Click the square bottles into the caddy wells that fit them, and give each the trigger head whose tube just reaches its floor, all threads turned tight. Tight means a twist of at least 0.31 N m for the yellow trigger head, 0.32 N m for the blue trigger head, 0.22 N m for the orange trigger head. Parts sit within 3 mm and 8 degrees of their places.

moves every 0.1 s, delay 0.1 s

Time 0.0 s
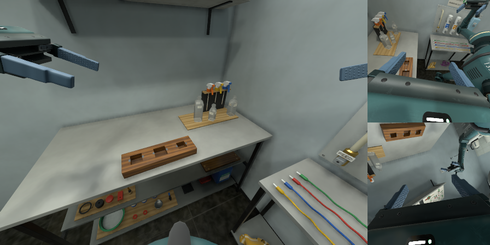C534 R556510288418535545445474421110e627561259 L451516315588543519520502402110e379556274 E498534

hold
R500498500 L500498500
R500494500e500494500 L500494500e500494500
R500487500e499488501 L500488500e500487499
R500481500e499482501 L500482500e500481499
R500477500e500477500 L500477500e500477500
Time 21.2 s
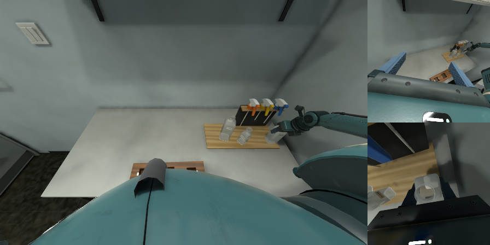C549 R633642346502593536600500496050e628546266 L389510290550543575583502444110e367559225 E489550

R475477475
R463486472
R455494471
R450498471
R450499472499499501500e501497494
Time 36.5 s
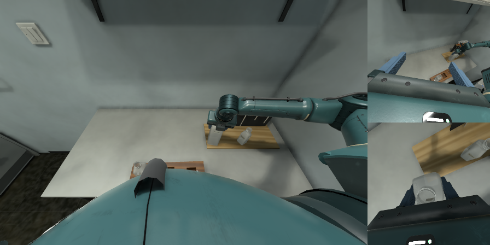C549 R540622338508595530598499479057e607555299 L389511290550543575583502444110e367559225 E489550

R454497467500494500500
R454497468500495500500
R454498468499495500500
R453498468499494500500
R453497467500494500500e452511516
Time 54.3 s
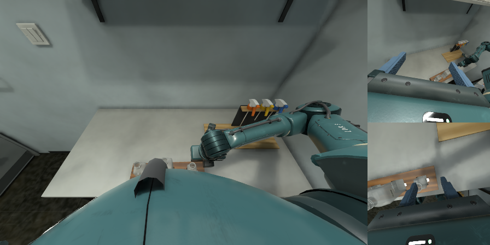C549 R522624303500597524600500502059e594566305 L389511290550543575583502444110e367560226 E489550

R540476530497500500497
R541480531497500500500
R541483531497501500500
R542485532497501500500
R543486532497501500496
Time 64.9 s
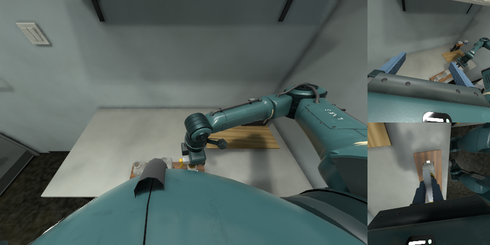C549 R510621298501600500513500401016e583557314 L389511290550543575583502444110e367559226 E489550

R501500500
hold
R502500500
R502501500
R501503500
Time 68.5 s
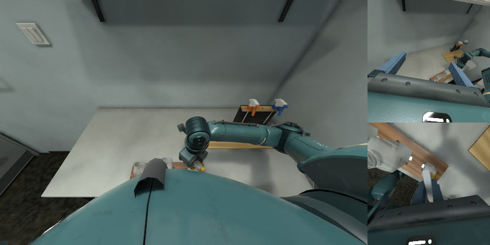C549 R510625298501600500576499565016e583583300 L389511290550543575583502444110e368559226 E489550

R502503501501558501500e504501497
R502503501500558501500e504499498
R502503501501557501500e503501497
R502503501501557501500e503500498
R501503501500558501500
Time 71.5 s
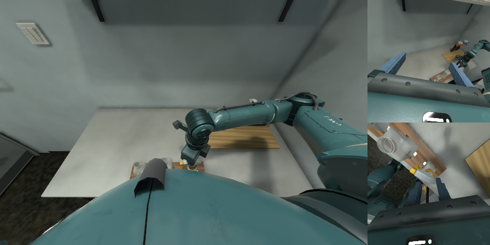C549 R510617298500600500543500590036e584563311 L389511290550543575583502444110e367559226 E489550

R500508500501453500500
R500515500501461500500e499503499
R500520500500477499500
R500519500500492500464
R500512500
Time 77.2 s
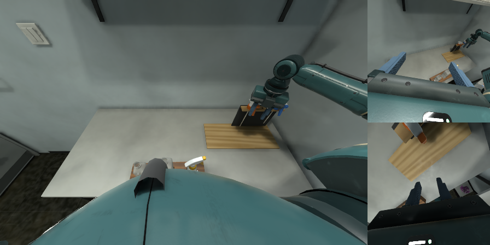C549 R584600341500600499590500457039e623550278 L389511290550543575583502444110e367559226 E489550

R546492528501487500500e499495503
R547491528501487499500
R546491528501487499503
R546492529500487499500
R545492529500487499500
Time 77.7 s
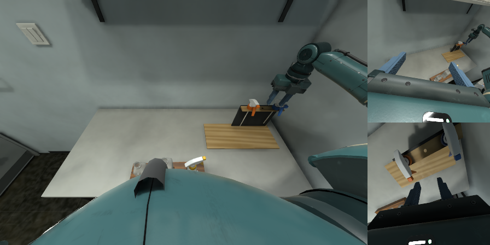C549 R609596355499600500598501480042e622549281 L389511290550543575583502444110e367560226 E489550

R542492527501488499500
R537494523501490499500
R525500516501493498500
R514506509500495498500
R506506504
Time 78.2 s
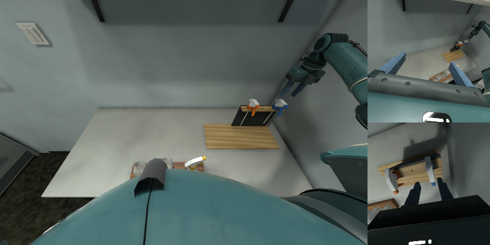C549 R627594366500600500600500497042e614548292 L389511290550543575583502444110e367560226 E489550

hold
R500500501
hold
hold
R500509506
R501518511
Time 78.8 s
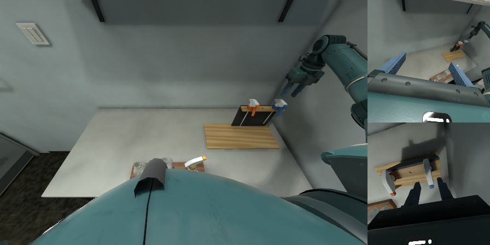C549 R628595367501600500600499498042e613548294 L389511290550543575583502444110e367560226 E489550

R500525511
R501526508
R501523503
R500518501
R500510500
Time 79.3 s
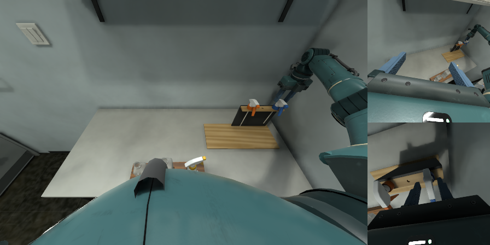C549 R629607371501600500600499499042e607551299 L389511290550543575583502444110e367559226 E489550

hold
R500500500
R500500500500500500460
R500500500500500500460
R500500501500499500460
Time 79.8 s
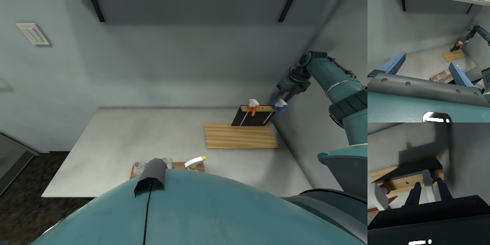C549 R628609371501600500600499499036e607553299 L389511290550543575583502444110e367560226 E489550

hold
hold
hold
hold
hold
R500485499
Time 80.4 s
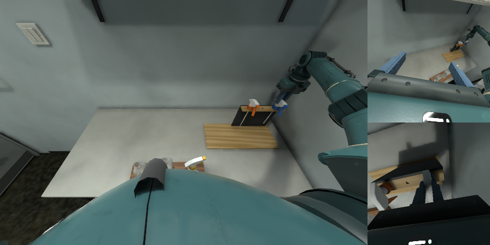C549 R628609371501600500600499499016e607552299 L389511290550543575583502444110e367560226 E489550

R500469499
R500454499
R500447499
R500444500
R499446499e497473505
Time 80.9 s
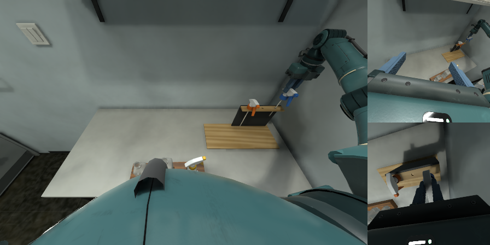C549 R629589371501600500600499499016e608546299 L389511290550543575583502444110e367560226 E489550

R496457497500497500500
R491469494500493500500
R479484488500483500500
R467494481500473500500
R458499474500466500500
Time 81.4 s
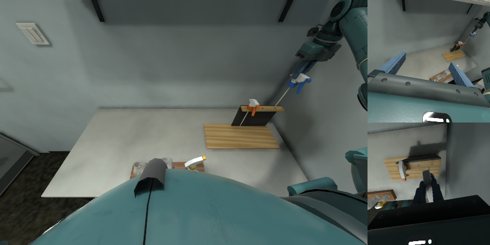C549 R622572367501600500599499517016e610539298 L389511290550543575583502444110e367559226 E489550

R452499470500462500500
R449499469499460500500
R449499469499460501500
R450500469499460501500e508498489
R450499469500460500500e505497493
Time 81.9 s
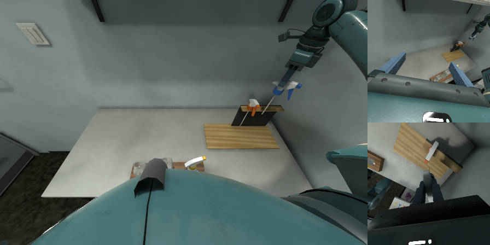C549 R597571352501600501565499576016e619543287 L389511290550543575583502444110e367559226 E489550

R449499470500460500500
R449499470499460501500
R449500470499460501500
R449499470500460500500e494497510
R448499470500459500500e492492513
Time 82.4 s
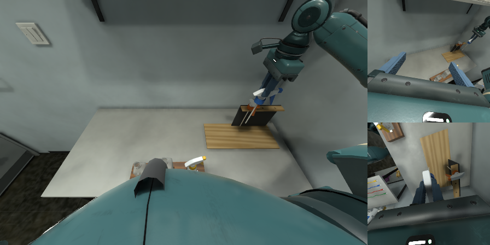C549 R570570337500600501498499600016e619543286 L389511290550543575583502444110e367559225 E489550

R449498472499460500500e486489519
R448499474499460500500e483488523
R447499475500460501500e478488526
R446499476500460501500e472487528 Le500501501
R445499478500460500500e467485530
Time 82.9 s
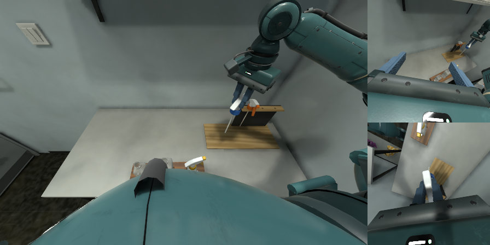C549 R543570323500600500431500573016e612538297 L389511290550543575583502444110e367560226 E489550

R445499480500461500500e460487531
R444498481500460500500e457483529
R445499483500461501500e452486526
R445498483500461501500e448493524
R445498484500461500500e444497521
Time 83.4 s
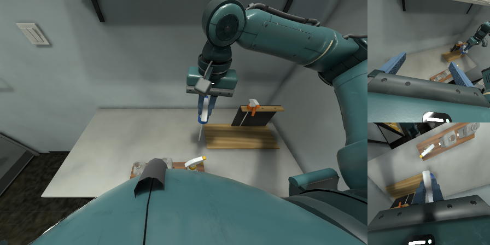C549 R514569313500600500400500508016e590530313 L389511290550543575583502444110e367560226 E489550

R444499484500460500500e443498517
R444499483500460501500e442496511
R444499483500461501500e445488505
R445498484500461501500e445486500
R445498485501462501500e446493497
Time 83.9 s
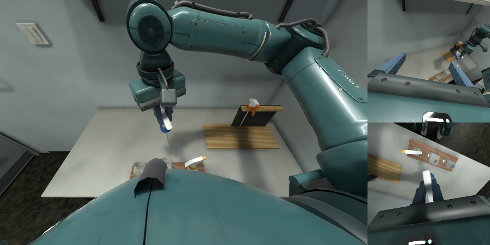C549 R484568305501600499420500439016e559527320 L389511290550543575583502444110e367559226 E489550

R445499484501462501500e445498493
R447501484500462501500e445500489
R452509486500466500500
R461518490500472501500
R476524495500482501500
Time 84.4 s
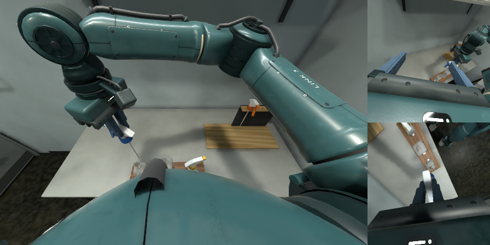C549 R457570297501600500475500403016e531525317 L389511290550543575583502444110e368559226 E489550

R490523499500493501500
R497515500500498501500
hold
hold
hold
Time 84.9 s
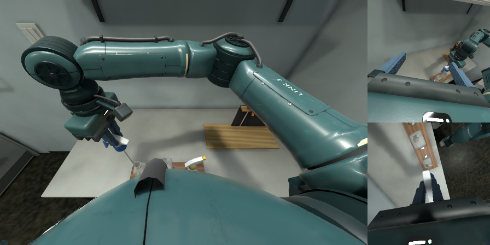C549 R452578296500600499487499401016e525531315 L389511290550543575583502444110e367560226 E489550

hold
R503509503
R505519504500498500500
R504530504500493500500
R501536502500489500500
R499539500501487500500e500516500
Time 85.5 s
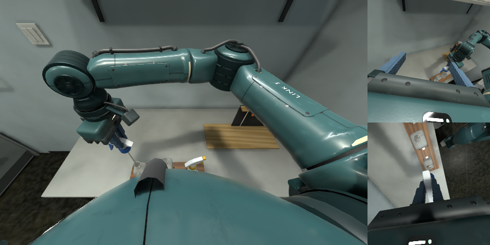C549 R454585297500600499491499400016e526535316 L389511290550543575583502444110e367560226 E489550

R499537499501487500500
R499530499500490500500
R499522500500493500500
R500512501500496500500
hold
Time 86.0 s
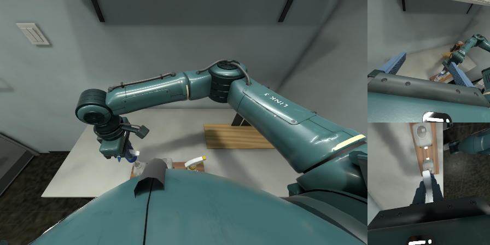C549 R453603297500600500511500401016e526543316 L389511290550543575583502444110e367560226 E489550

hold
hold
hold
R500509500
R500519500
R500524500
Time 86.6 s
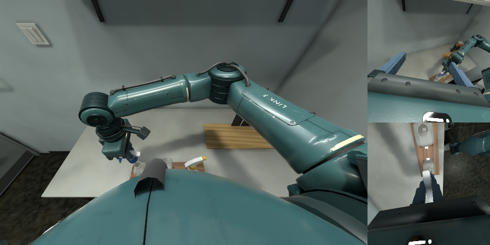C549 R454605297500600500512500401016e526544316 L389511290550543575583502444110e367560226 E489550

R500521501
R500516501
R500511500
R500508500
R500507500
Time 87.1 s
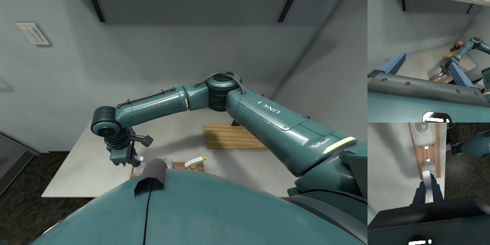C549 R454615297500600499513499401016e526549315 L389511290550543575583502444110e367560226 E489550

hold
hold
hold
hold
R500502500
